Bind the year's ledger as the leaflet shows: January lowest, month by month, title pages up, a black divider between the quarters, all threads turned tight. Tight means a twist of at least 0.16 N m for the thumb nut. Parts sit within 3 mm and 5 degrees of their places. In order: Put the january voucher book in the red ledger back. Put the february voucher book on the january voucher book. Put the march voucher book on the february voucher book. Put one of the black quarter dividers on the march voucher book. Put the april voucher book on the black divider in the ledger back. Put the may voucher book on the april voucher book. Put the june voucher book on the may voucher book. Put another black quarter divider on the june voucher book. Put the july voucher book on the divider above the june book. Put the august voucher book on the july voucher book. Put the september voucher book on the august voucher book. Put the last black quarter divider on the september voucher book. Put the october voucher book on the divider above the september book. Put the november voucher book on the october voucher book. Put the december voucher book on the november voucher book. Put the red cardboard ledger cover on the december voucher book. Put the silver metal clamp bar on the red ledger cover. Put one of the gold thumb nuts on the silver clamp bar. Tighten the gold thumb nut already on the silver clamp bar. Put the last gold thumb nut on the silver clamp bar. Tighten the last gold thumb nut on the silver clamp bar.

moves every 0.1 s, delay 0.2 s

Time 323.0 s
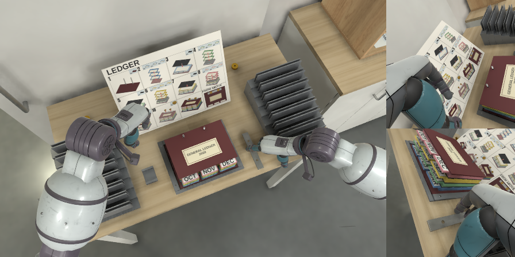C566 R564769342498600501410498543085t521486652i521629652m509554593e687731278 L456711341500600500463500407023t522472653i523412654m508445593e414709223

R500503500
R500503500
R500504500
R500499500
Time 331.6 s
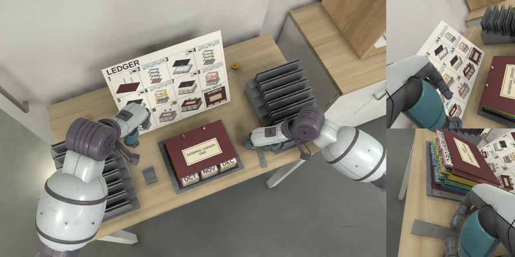C566 R558774352500600500401500512010t524535634i526577636m509554593e674735287 L456711341500600500463500407023t522472653i523412654m508445593e414709223

Rt501508496i502491496m500499496
Rt501510496
R500501500t501510497i502491497m500500496
Rm500500496
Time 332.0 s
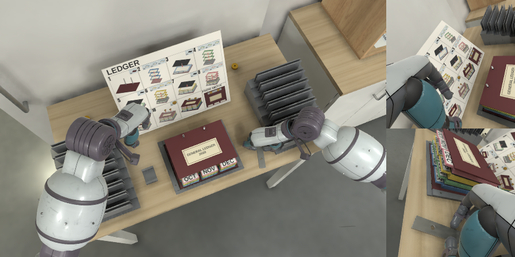C566 R558774352500600500401500512008t524536633i527576634m509554590e674735287 L456711342500600500463500407023t522472653i523412654m508445593e414709223

R500502500t501511496i501490496m500500496
Rm500500496
Rm500500496
R500502500
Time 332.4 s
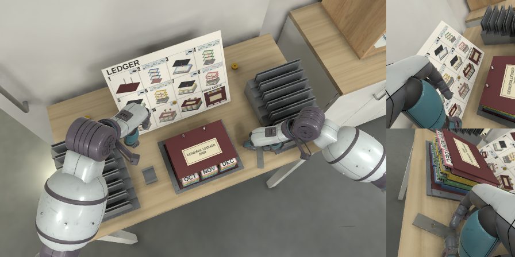C566 R558774352500600500401500512007t524537633i527575635m509554585e674735287 L456711341500600500463500407023t522472653i523412654m508445593e414709223

Ri502489495m500500497
hold
Rm500501498
R500499500
R500496500m500502498
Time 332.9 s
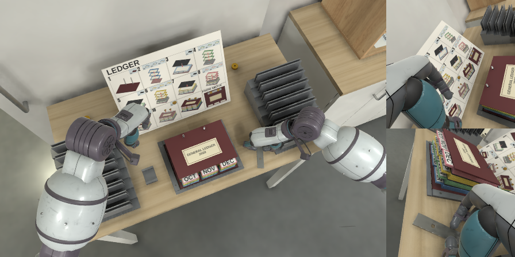C566 R558774352500600500401500512008t524537633i527575635m509554580e674735287 L456711341500600500463500407023t522472653i523412654m508445593e414709223

R500489501
R500480500
R500468500
R499456500
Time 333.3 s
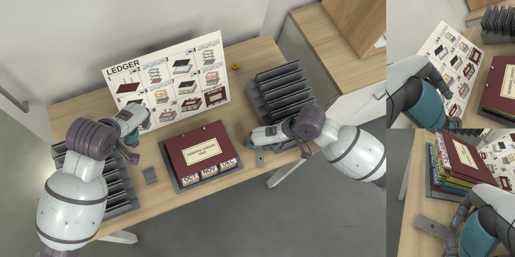C566 R559771352500600500401500512009t524537634i527575635m509556578e674735287 L456711342500600500463500407023t522472653i523412654m508445593e414709223

R495449502500503500500
R488449503500507500500
R479460504500512500500
R471476505500516500500
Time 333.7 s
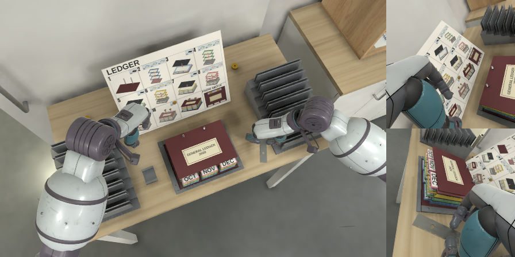C566 R556751352500600500401500517009t524537634i527575635m509556578e672728292 L456711341500600500463500407023t522472653i523412654m508445593e414709223

R468490505500518500500e479498513
R467497505500518500500
R467499506501519500500
R466501505501519500500
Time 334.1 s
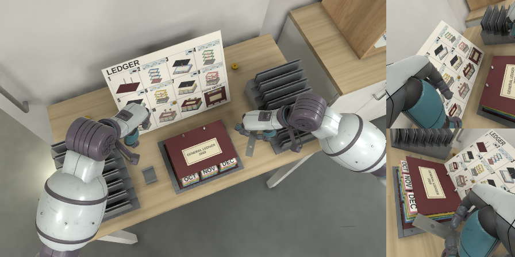C566 R544744354500600499408500540009t524537634i527575635m509556578e663727297 L456711342500600500463500407023t522472653i523412654m508445593e414709223

R466500505501519500500
R467500505501518500500
R467500505501518500500
R467500506502519500500
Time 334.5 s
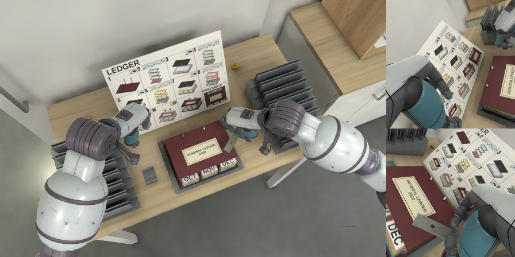C566 R532744356500600499420501561009t524537634i527575635m509556578e654729301 L456711342500600500463500407023t522472653i523412654m508445593e414709223

R466500506502519500500
R467501505501519500500
R467500505501518500500e460499509
R467500505501518499500e458498509
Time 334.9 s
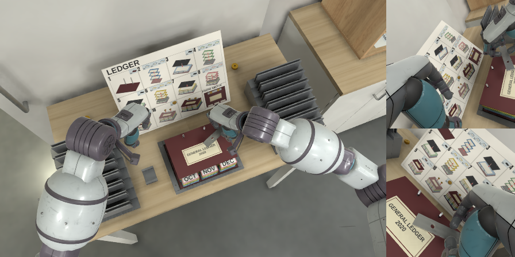C566 R517744359499600499442500581009t524537634i527575635m509556578e635731306 L456711342500600500463500407023t522472653i523412654m508445593e414709223

R467500505501518499500e456498507
R467501505501519499500e455499505
R472502505502516500500e462499502
R481508502501511500500e475502500
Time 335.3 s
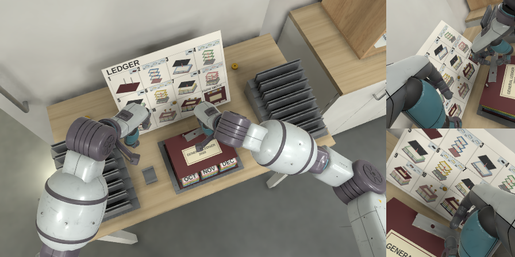C566 R505744361500600499462501593009t524537634i527575635m509556578e622731308 L456711342500600500463500407023t522472653i523412654m508445593e414709223

R490509502
R497505501501502500500
hold
hold
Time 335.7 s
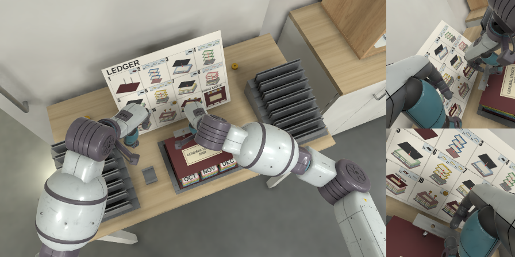C566 R498747362500600500475500597009t524537634i527575635m509556578e610731309 L456711342500600500463500407023t522472653i523412654m508445593e414709223

hold
hold
R499500498499498500500
R499500497499497501500
R499500496499497502500
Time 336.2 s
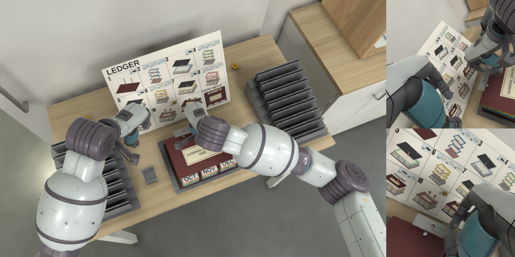C566 R498747362500600500475499597009t524537634i527575635m509556578e610731309 L456711341500600500463500407023t522472653i523412654m508445593e414709223

R499500497500497502500
R499500498
hold
R500500500499500500500
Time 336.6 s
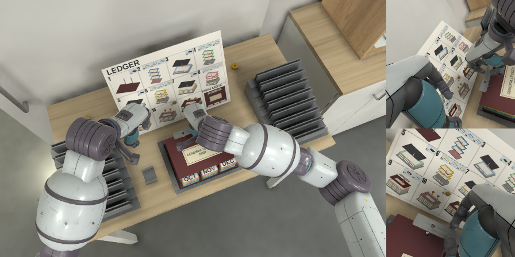C566 R497747361498600500471500596009t524537634i527575635m509556578e611732308 L456711342500600500463500407023t522472653i523412654m508445593e414709223

hold
R500499500
hold
R500501500
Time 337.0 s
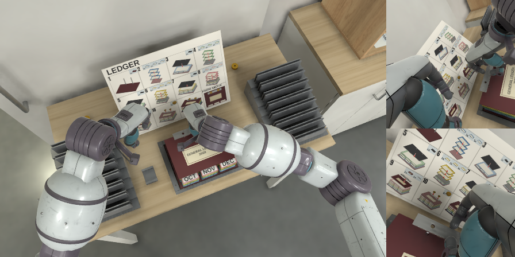C566 R497747361498600499471500596009t524537634i527575635m509556578e611732308 L456711342500600500463500407023t522472653i523412654m508445593e414709223

R501503500500501501500
R501505500
R500505500
R500505500
R500506500
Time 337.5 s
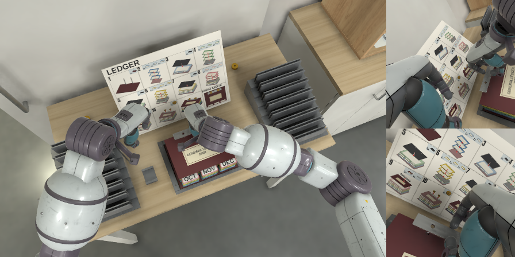C566 R497748361497600499472500596009t524537634i527575635m509556578e612733308 L456711342500600500463500407023t522472653i523412654m508445593e414709223

R500506500
R500505500
R500505500
R500506500
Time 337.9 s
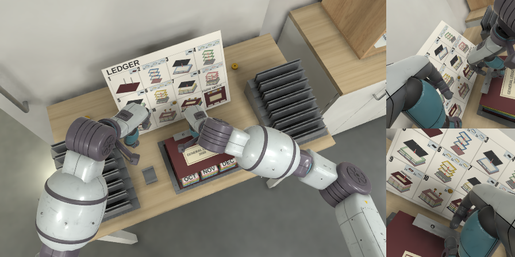C566 R497751361497600499472500596009t524537634i527575635m509556578e612734307 L456711342500600500463500407023t522472653i523412654m508445593e414709223

R500506500
R500505500
R500504499
R500504499
